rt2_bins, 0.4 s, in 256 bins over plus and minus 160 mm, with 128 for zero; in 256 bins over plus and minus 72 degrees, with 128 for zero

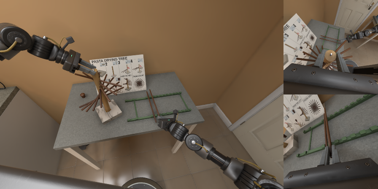R 554 -57 49, 69 44 -57, 33 -90 -29, 9. L 574 324 391, 27 -71 -65, -93 -35 0, 35. Base. Head 8 48. Camera 128 12 746, 66 9 -74, 14 -99 0

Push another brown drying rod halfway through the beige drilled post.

0 137 131 176 124 121 150 255 128 128 128 128 128 128 254 128 128 128 128 128
